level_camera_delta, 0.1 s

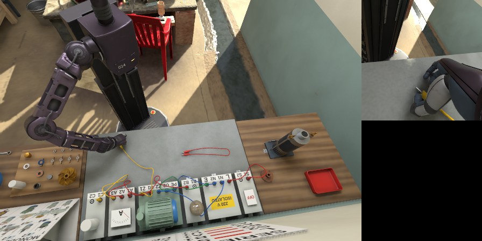R -332 1023 368, -18 98 0, 67 12 74, 22, tips 13 16 90, 13 65 92, 5 36 62, -8 35 54, -18 33 49. Base. Camera 1026, 3 89 46, 100 -3 0

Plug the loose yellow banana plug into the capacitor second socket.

R504488496503500502499t500499500i500497500m500500500r500499501l500500501 B500500500
